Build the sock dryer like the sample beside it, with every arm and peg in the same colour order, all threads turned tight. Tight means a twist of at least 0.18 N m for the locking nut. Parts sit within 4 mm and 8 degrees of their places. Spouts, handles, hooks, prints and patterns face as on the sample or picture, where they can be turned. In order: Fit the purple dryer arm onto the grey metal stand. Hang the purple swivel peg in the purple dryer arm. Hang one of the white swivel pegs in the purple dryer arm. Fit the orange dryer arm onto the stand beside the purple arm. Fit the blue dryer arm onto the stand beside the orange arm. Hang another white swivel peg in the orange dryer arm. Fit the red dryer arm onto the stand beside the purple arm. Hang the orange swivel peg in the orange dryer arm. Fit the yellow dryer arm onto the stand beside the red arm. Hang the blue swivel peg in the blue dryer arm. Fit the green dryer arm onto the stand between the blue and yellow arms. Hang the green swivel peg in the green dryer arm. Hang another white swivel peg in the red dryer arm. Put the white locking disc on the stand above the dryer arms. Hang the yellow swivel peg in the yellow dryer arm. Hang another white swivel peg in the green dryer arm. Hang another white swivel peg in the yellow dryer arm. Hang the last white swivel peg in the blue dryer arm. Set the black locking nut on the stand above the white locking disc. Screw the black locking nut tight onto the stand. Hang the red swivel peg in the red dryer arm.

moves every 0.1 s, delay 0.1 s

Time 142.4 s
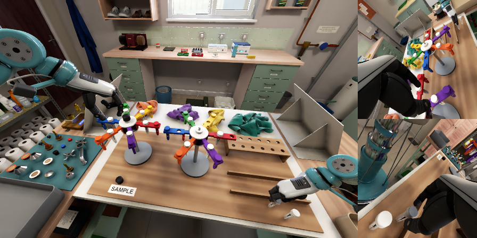C541 R593634294500600500400500501018t515524625i515570626m506543574e633552238 L447563331500600500409500458018t515476624i515430625m506457574e377542277 E508541

hold
hold
Rt500503500i499496500
Rt500509500i500491500
Rt500503499i500497499
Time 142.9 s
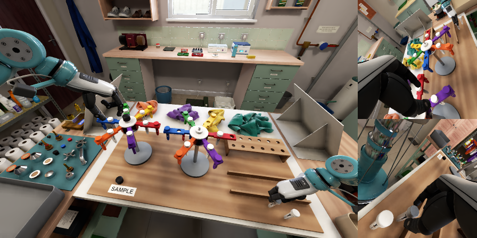C541 R593635294500600500400500501017t515524625i515570626m506543574e633552238 L447563331500600500409500458018t515476624i515430625m506457574e377542277 E508541

Rt501507498i501493498m500500498
Rt500501500i500497500m500501500
Rt500505499i500493499m500500499
R500498500m500500497
